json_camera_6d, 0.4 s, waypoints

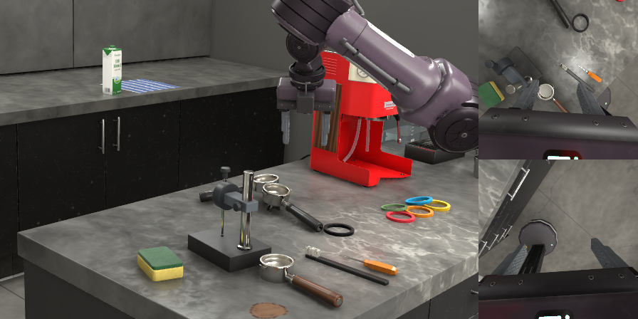R 872 -114 1628, -5 96 26, 100 4 5, 110. L 131 -44 1567, 2 86 52, 99 5 -12, 64. Camera 637, 5 -96 -26
{"right": {"position": [0.872, -0.114, 1.628], "rotation": [-0.033, -0.264, 0.964, 0.998, 0.040, 0.045], "gripper": 0.110}, "left": {"position": [0.131, -0.044, 1.567], "rotation": [0.130, -0.514, 0.848, 0.991, 0.054, -0.119], "gripper": 0.064}}

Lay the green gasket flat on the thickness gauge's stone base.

{"right": {"position": [0.872, -0.114, 1.628], "rotation": [-0.033, -0.265, 0.964, 0.998, 0.040, 0.045], "gripper": 0.110}, "left": {"position": [0.137, 0.009, 1.643], "rotation": [0.283, -0.742, 0.607, 0.950, 0.131, -0.283], "gripper": 0.022}}
